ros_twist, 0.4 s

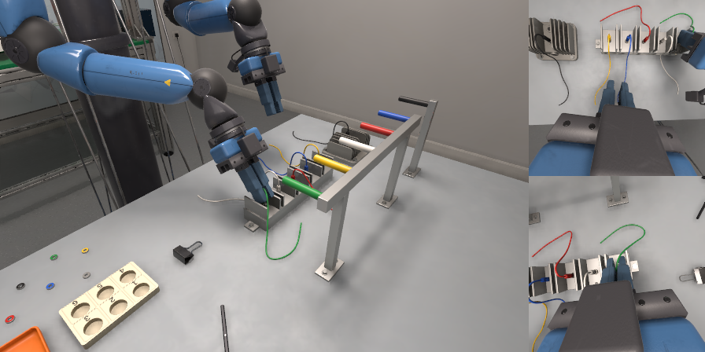R 501 -41 63, 60 -2 -80, -4 -100 0, 8. L 381 152 147, 45 -9 -89, -21 -98 0, 12. Base. Camera 799 -399 424, -52 64 -56, 78 63 -1

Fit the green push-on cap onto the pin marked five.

right_twist: {linear: {x: 0.009, y: 0.000, z: -0.007}, angular: {x: 0.01, y: 0.15, z: 0.02}}
right_gripper: {position: 0.000}
left_twist: {linear: {x: 0.000, y: 0.000, z: 0.000}, angular: {x: 0.00, y: 0.00, z: 0.00}}
left_gripper: {position: 0.011}
cmd_vel: {linear: {x: 0.000, y: 0.000}, angular: {z: 0.000}}
